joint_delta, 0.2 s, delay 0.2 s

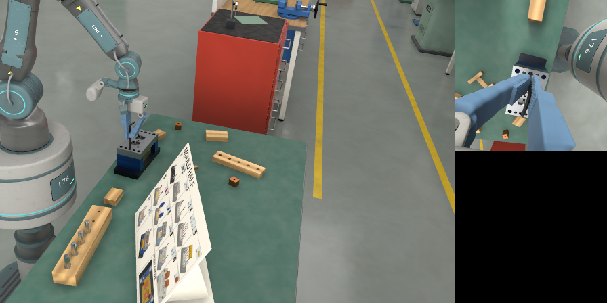R joints -16 6 136 -2 38 -67, 366 90 150, 1 -2 -100, -100 10 -1, 4. Torso joints 195. Base. Camera 906 -1093 924, -14 83 -53, 97 23 11

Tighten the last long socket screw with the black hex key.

R500500503503498868496 B500500500
